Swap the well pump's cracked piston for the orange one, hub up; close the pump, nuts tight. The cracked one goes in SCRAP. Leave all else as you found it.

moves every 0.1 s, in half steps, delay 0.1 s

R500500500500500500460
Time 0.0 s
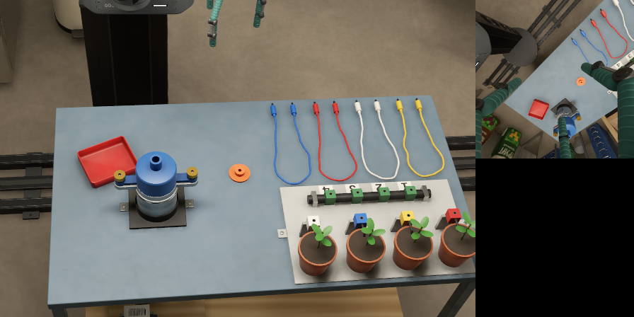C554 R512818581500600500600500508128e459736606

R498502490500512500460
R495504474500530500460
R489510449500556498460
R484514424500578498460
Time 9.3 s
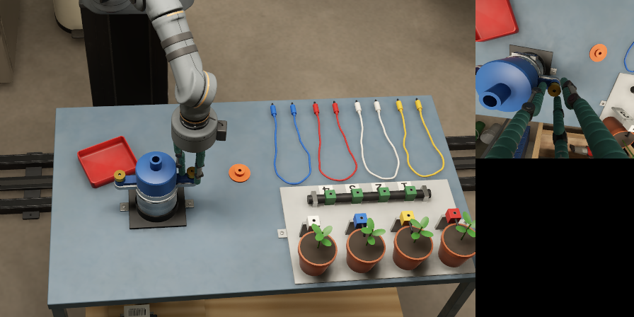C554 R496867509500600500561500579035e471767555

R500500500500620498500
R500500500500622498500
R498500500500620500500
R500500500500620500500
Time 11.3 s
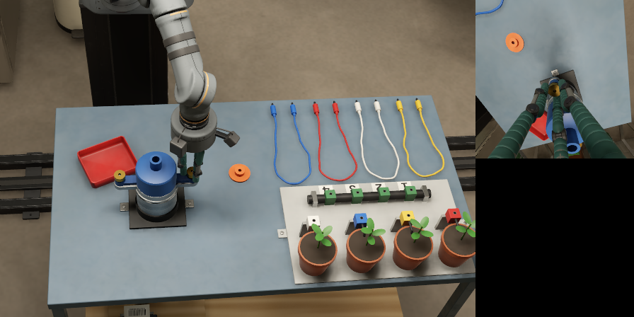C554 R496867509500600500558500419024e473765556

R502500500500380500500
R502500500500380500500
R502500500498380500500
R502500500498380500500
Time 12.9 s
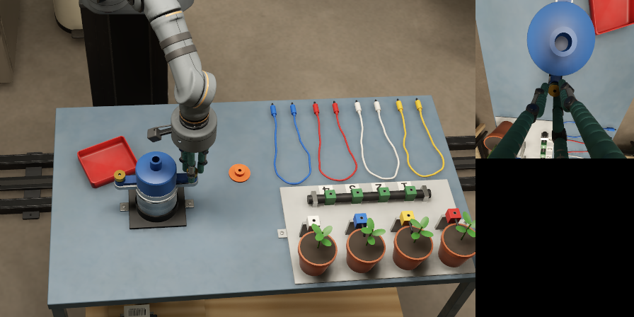C554 R496867509500600500412500548024e469767555

R500500500498428500500
hold
hold
hold
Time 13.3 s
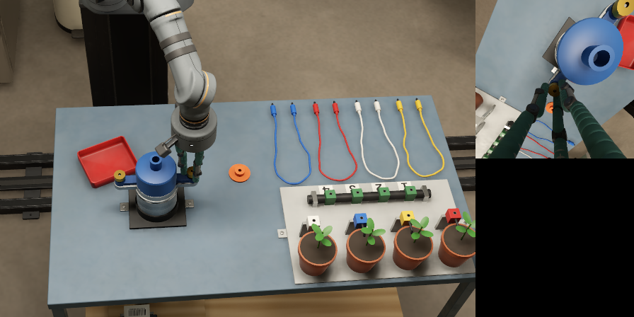C554 R496867509500600500400500507024e469768555

R502500500500500500510
hold
hold
hold
hold
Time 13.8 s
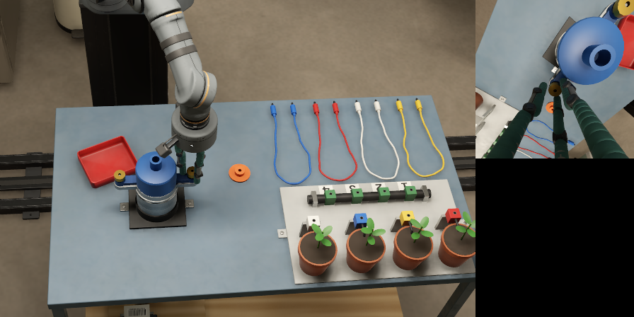C554 R496867509500600500400500507035e469768555

hold
R498500500500526500500
R500500500500574500500
R500500500500608500500e498502500
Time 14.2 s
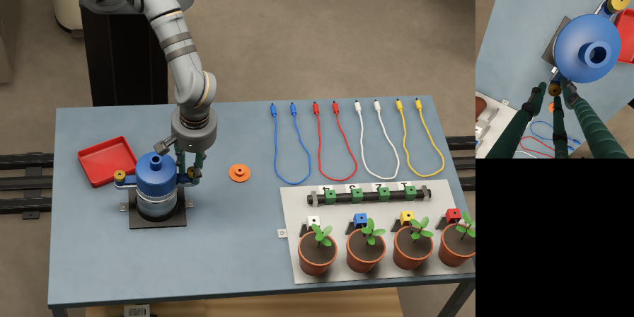C554 R496867509500600500402500522035e469768555

R500500500500620500500
R498500500500620500500
R500500500500622500500
R502500500500620500500
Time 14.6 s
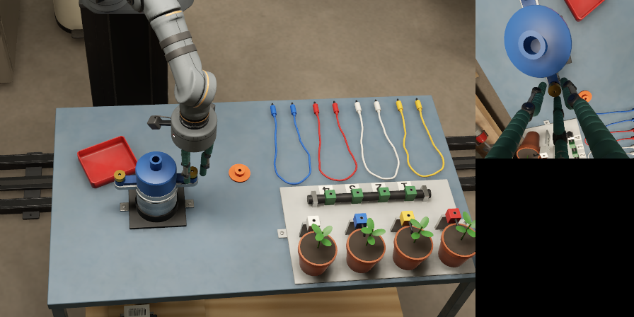C554 R496867509500600500455500589035e469768555

R500500498500620498500
R500498500500620498500
R500498500502622500500
R500500500502620500500
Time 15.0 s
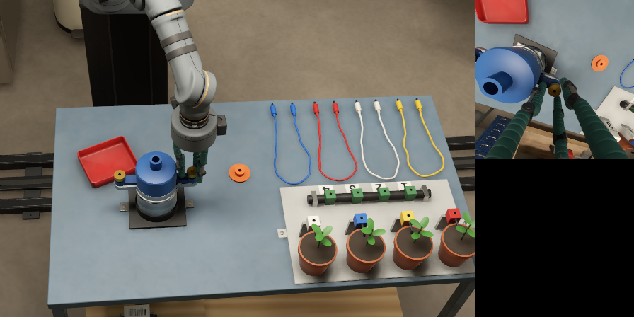C554 R496866509500600500542500591035e470766556

R500502500500620500500
R500500500500620500500
R500500500500622500500
R500500500500620500500
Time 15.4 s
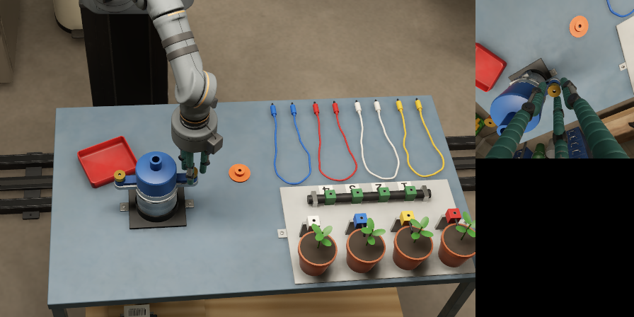C554 R496866509500600500597500524035e471766555

R500500500500620500500
R500500500500620500500
R500500500500620500500
R500500500500620500500
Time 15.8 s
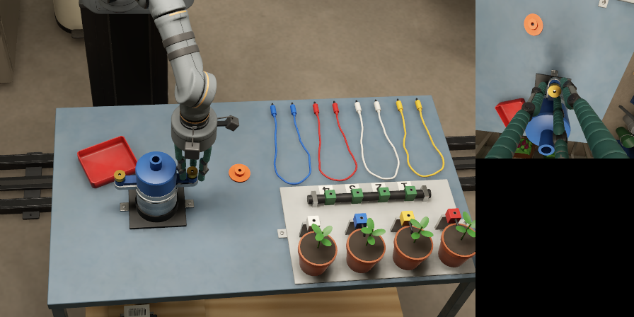C554 R496867509500600500579500439035e473765555

R500500500500620500500
R500500500500594500484
R500500500500546500500
R500500500
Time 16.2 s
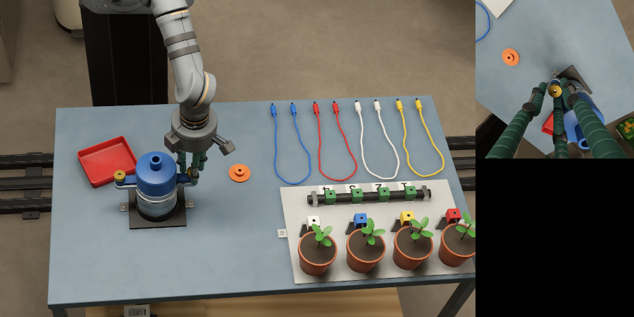C554 R496866509500600500516500401031e474764556

hold
hold
hold
R502500502500500500500
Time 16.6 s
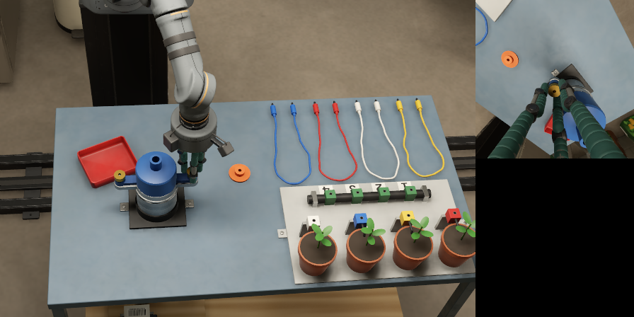C554 R496867509500600500515500401025e474764556

R502500502500500500492
R502500502500474500500
R502500502500426500500
R502500502498392500500
R502500502498378500500e488506500
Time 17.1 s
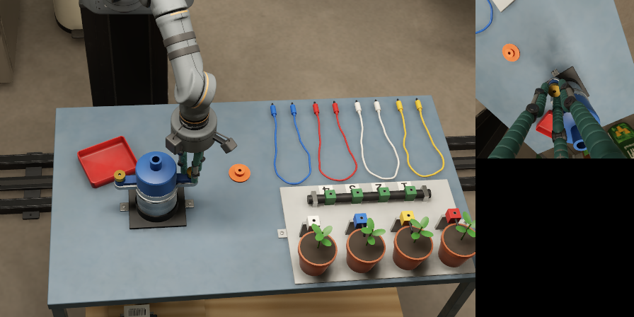C554 R496867509500600500538500408025e474764556

R500500502500378500500
R500500502500380500500
R500500502500378500500
R500500502500378500500
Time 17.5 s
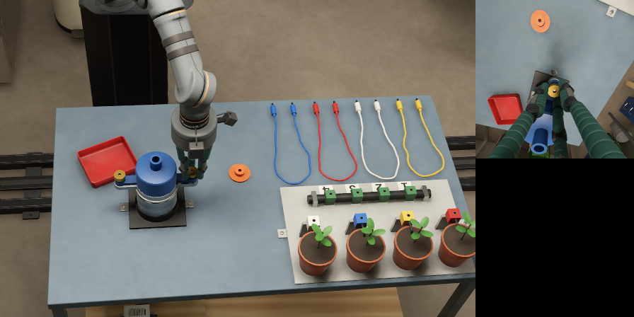C554 R496866509500600500596500472025e472765556

R500500500500380500500
R500500500500380500500
R500500500498378500500
R500500500498380500500
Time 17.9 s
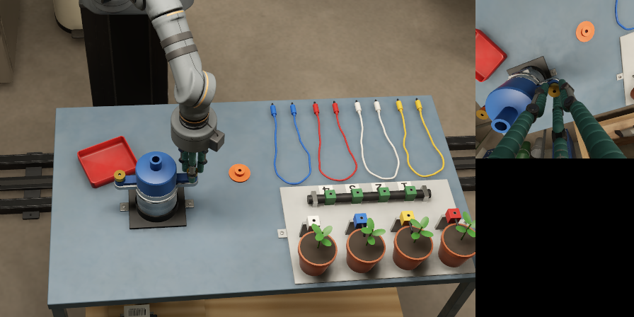C554 R496866509500600500581500558025e470766555

R500500500498380500500
R502500500498378500500
R502500500498380500500
R502500500498380500500
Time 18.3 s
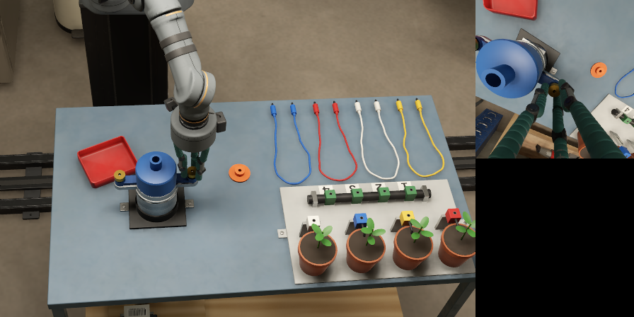C554 R496866509500600500505500600025e470767555

R502500500498378500500
R502500500498378500500
R502500500498380500500
R502500500498380500500
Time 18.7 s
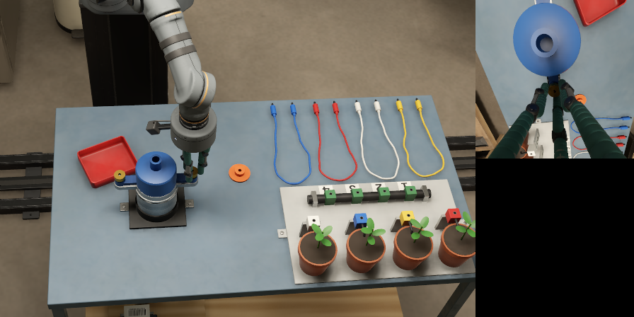C554 R496866509500600501425499566025e469768555

R502500500498406500500
R502500500498452498500
hold
hold
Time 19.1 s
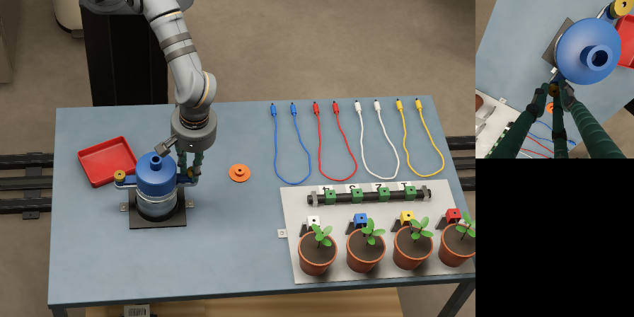C554 R496866509500600501400500508025e469768555

hold
R504500499498500500510
hold
R502500500
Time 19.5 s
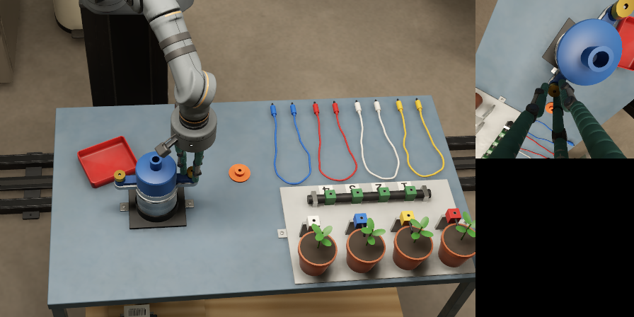C554 R496866509500600500400500507027e469768555

hold
R498500500500526498500
R498500500502568498500
R498500500502598500500
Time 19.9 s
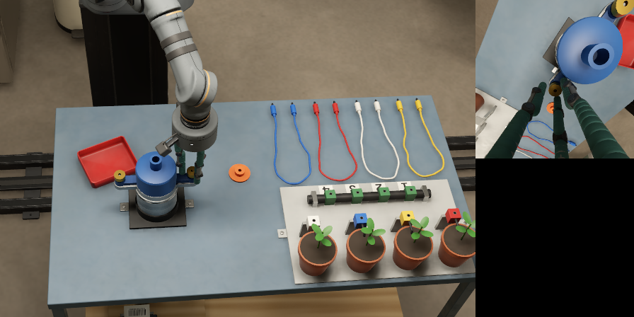C554 R496866509500600499401500514035e469768556

R500500500500608500500
R502500500500610500500
R500498500500610500500
R500500500500610500500
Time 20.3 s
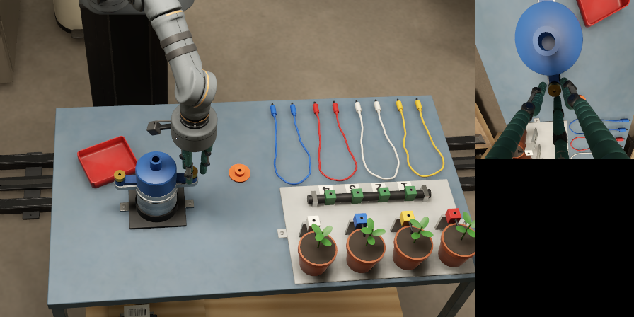C554 R496866509500600500438500579035e470767556

R500500500500610500500
R500500500502610498500e497502496
R500500500500610498500
R498500498500610500500
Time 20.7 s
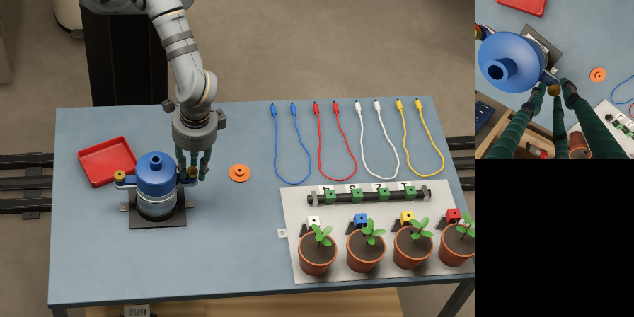C554 R496866509500600500515500599035e470767556

R500500500502608500500
R502500500502610500500
R500500500500610500500
R498500500500608500500
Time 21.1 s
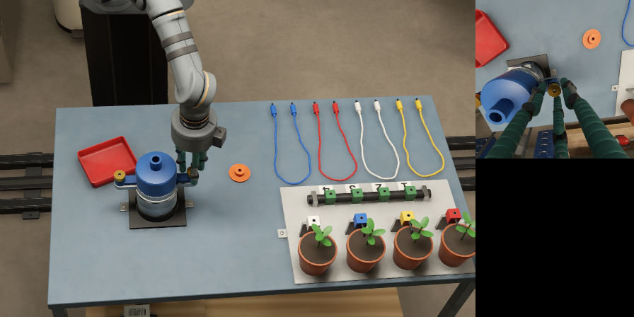C554 R496866509500600500583500556035e471766555

R498500500500608500500
R500500500500610500500
R502500500500610500500
R502500500500608500500
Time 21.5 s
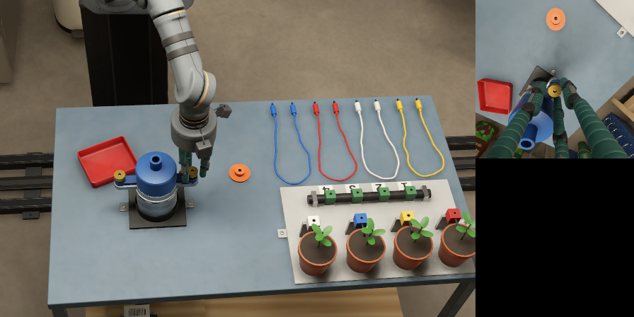C554 R496866509500600500598500478035e472765556

R500500500500610500500
R498500500500610500500
R500500500500608500500
R500500500500584500484
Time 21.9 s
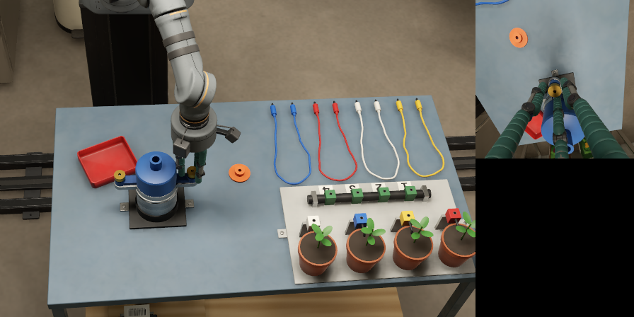C554 R496866509500600500551500414035e473764556

R500500502500542500500
R500500500
hold
hold
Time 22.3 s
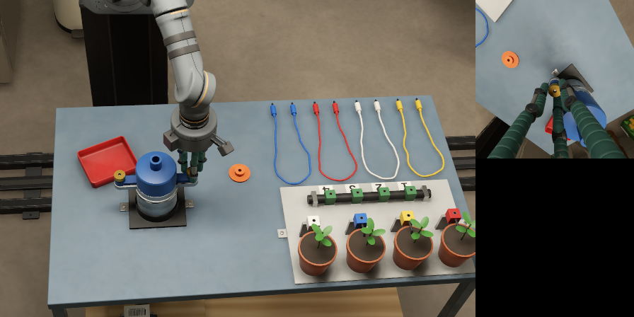C554 R496866509500600500514500401026e474764556

hold
hold
R500500500500500500492
R500500500500474500500
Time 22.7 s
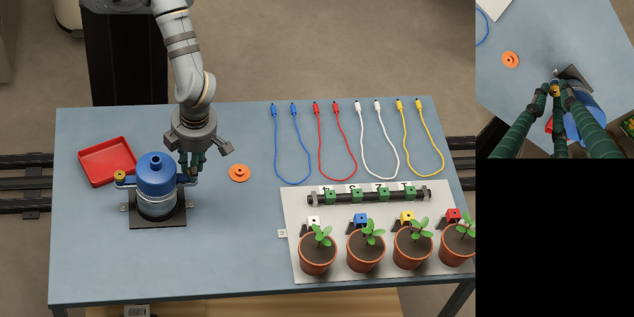C554 R496866509500600500515500401025e474764556

R500498500498426500500
R500498500498392500500
R500498500500380500500e487506498
R500498500500380500500
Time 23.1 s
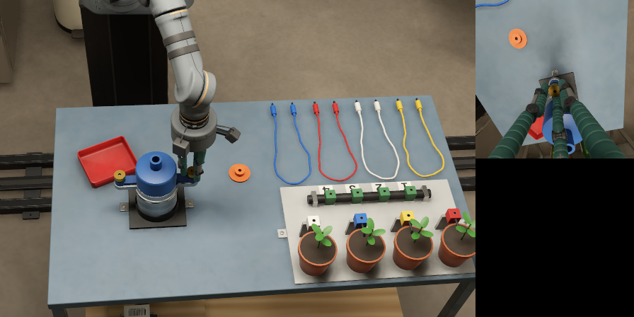C554 R496866509500600500566500425025e473764556

R500498500498378500500
R500498500498380500500
R500498500498378500500
R502496500498378500500
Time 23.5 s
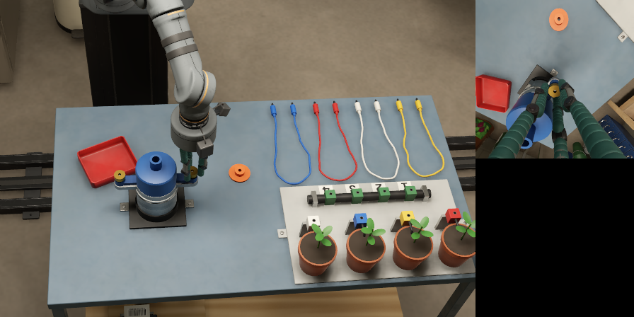C554 R496866509500600500600500505025e471765556

R502496500498380500500
R502496500498380500500
R502496500498380500500
R502496500498380500500
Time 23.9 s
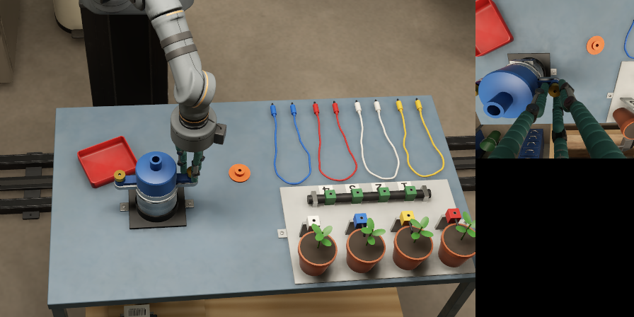C554 R496866509500600500566500575025e470766555

R502496500498380500500
R502496500498378500500
R502496502498378500500
R502494502498380500500
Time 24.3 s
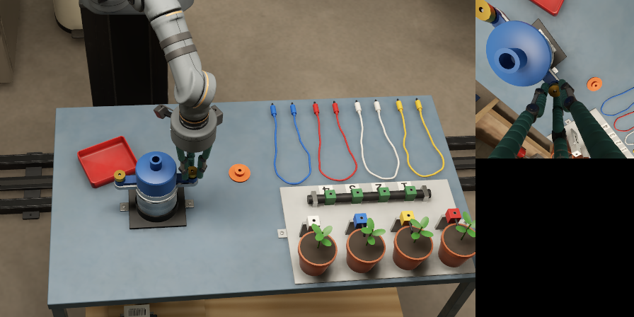C554 R496866509500600500472500596025e470767555

R502494502498380500500
R502494502498380500500
R502494502500380500500
R502494502500406500500
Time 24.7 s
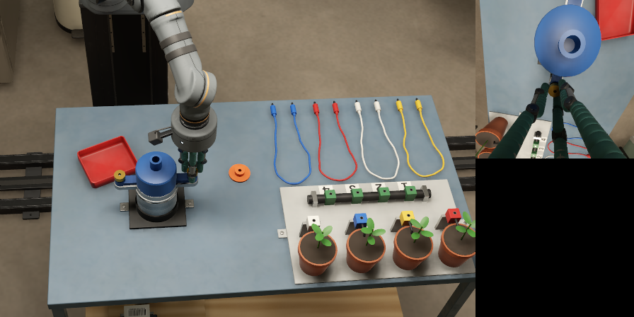C554 R496866509500600500412500548025e469768556

R500498502500454500500
hold
hold
R500494500
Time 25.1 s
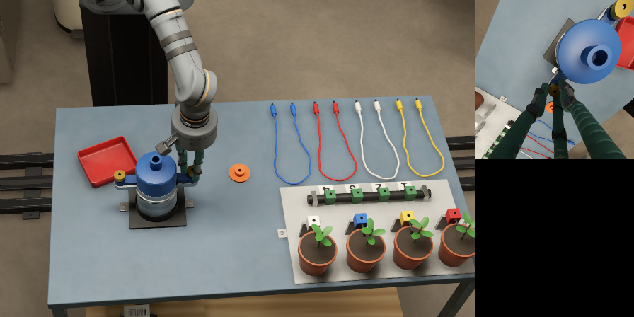C554 R496865509500600500400500507025e469767556

R500486500
R500478502
R501474504500502500500
R498474513500518500500
